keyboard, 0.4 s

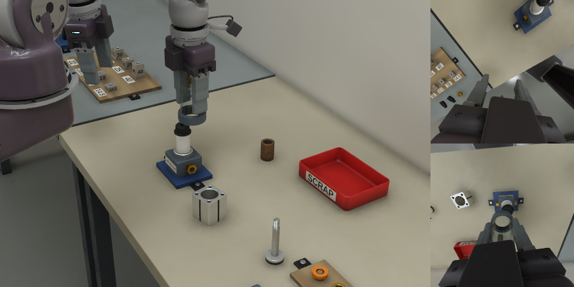R -47 571 1117, 1 100 0, -59 1 81, 45. L -237 555 1226, 11 99 8, -27 11 -96, 58. Base. Camera 1587, 0 51 86, 100 0 0

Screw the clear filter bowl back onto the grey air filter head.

R> a16 f1 w7 q15 x10
